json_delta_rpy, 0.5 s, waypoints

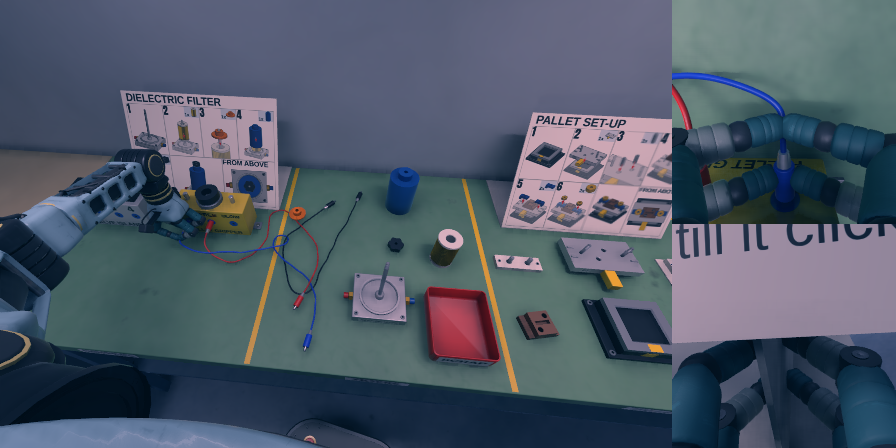R 102 -747 309, 7 -100 -2, -85 -5 -52, 0, tips 19 -9 130, 19 4 131, -19 7 130, -19 -5 131. L 451 522 39, -7 -6 -100, -15 99 -5, 0, tips 19 5 110, 19 -7 110, -19 -11 107, -19 12 107. Base. Camera 121 20 664, 60 17 -78, 28 -96 0

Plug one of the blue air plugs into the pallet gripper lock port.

{"right": {"position": {"x": -0.5, "y": 0.2, "z": 0.9}, "rotation": {"roll": -0.2, "pitch": -0.4, "yaw": 0.0}, "thumb": {"thumb_x": 0.0, "thumb_y": 23.0, "thumb_z": -13.0}, "index": {"index_x": 1.0, "index_y": -25.0, "index_z": -16.0}, "middle": {"middle_x": 1.0, "middle_y": -36.0, "middle_z": -28.0}, "ring": {"ring_x": 1.0, "ring_y": 28.0, "ring_z": -18.0}}, "left": {"position": {"x": 15.0, "y": 2.6, "z": 0.7}, "rotation": {"roll": 0.0, "pitch": -0.1, "yaw": 0.1}, "thumb": {"thumb_x": 0.0, "thumb_y": -10.9, "thumb_z": -9.9}, "index": {"index_x": 0.0, "index_y": 16.7, "index_z": -14.9}, "middle": {"middle_x": 0.0, "middle_y": 12.3, "middle_z": -9.8}, "ring": {"ring_x": 0.0, "ring_y": -12.4, "ring_z": -9.8}}, "base": {"forward": -0.1, "left": 0.0, "turn_left": 0.0}}
